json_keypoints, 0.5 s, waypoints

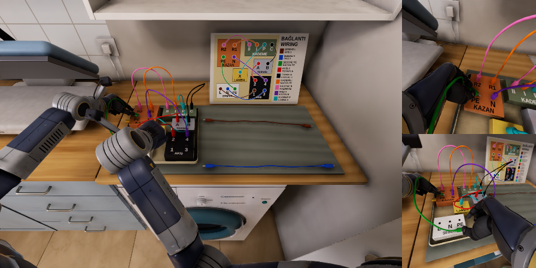R 473 181 1014, 28 40 -88, 86 -51 4, 12, tips 15 28 124, 15 66 125, 6 43 74, -10 41 66, -21 39 59. L 659 281 978, 28 -55 -79, -88 -47 3, 3, tips 15 -33 124, 16 -58 126, 7 -43 74, -10 -40 66, -21 -39 59. Base. Head 0 48. Camera 112 3 1453, 67 0 -75, 0 -100 0
{"right": {"points": [440.3, 133.8, 1119.5, 459.7, 189.6, 1013.8, 487.1, 173.1, 1015.0], "thumb": [15.1, 27.7, 124.1], "index": [15.4, 65.9, 125.3], "middle": [6.5, 43.5, 74.3], "ring": [-9.7, 40.5, 66.0], "little": [-21.4, 38.7, 59.1]}, "left": {"points": [626.3, 347.5, 1072.7, 649.2, 275.8, 978.6, 669.4, 286.7, 978.0], "thumb": [15.4, -33.0, 124.3], "index": [16.1, -58.4, 125.9], "middle": [6.6, -43.5, 74.1], "ring": [-9.9, -39.8, 65.6], "little": [-21.2, -38.9, 59.4]}, "base": [0.0, 0.0, 0.000], "head": [0.000, 0.839]}

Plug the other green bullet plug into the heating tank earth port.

{"right": {"points": [449.7, 172.3, 1135.9, 451.5, 196.3, 1017.3, 481.8, 186.4, 1020.0], "thumb": [15.5, 27.3, 124.2], "index": [15.1, 67.1, 125.3], "middle": [6.5, 43.6, 74.5], "ring": [-9.7, 40.3, 65.2], "little": [-21.0, 39.0, 58.9]}, "left": {"points": [626.0, 347.4, 1073.1, 650.9, 276.6, 978.9, 668.4, 286.2, 978.4], "thumb": [14.9, -40.3, 124.3], "index": [17.3, -46.6, 124.2], "middle": [6.6, -43.5, 74.2], "ring": [-9.9, -39.8, 65.9], "little": [-21.4, -38.9, 59.8]}, "base": [0.6, 0.5, -0.001]}
